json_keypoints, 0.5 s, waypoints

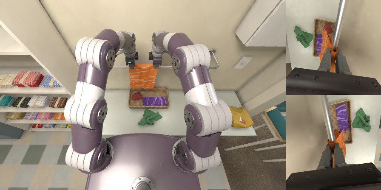R 586 -82 521, 22 -1 -97, -97 0 -22, 11. L 588 73 518, 24 0 -97, 97 0 24, 17. Base. Head 0 57. Camera 14 0 1057, 54 0 -84, 0 -100 0
{"right": {"points": [559.6, -81.5, 637.8, 601.5, -82.3, 524.3, 571.2, -82.3, 517.3]}, "left": {"points": [559.6, 73.7, 634.3, 606.0, 73.4, 522.1, 570.2, 73.3, 513.4]}, "base": [0.0, 0.0, 0.000], "head": [0.002, 1.001]}

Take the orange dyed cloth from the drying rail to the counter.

{"right": {"points": [558.5, -81.6, 642.7, 597.0, -82.4, 528.4, 572.8, -82.3, 522.9]}, "left": {"points": [559.6, 73.5, 637.5, 601.9, 73.2, 524.2, 572.4, 73.1, 517.3]}, "base": [0.1, 0.2, 0.000]}
